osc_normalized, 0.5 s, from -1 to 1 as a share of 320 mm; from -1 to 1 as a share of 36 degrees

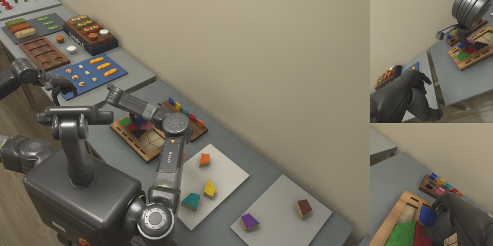R 488 154 61, 0 0 -100, 89 -45 0, 27, tips 15 18 124, 15 76 125, 6 45 63, -10 43 56, -22 42 51. L 334 419 178, 0 0 -100, -98 18 0, 46, tips 15 -5 125, 15 -89 126, 6 -43 74, -10 -40 66, -21 -39 60. Base. Camera -225 -393 986, 63 28 -73, 47 -88 6

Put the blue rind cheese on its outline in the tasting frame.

[0.002, -0.002, -0.003, 0.000, 0.000, 0.000, 0.76, 0.005, -0.002, 0.002, -0.003, 0.004, 0.002, 0.000, 0.000, 0.000, 0.000, 0.000, 0.000, 0.000, 0.000, 0.000, 0.000, 0.000, 0.000, 0.000, 0.000, 0.000, 0.04, 0.000, 0.000, 0.000, 0.000, 0.000, 0.000, 0.000, 0.000, 0.000, 0.000, 0.000, 0.000, 0.000, 0.000, 0.000, 0.000, 0.000, 0.000]
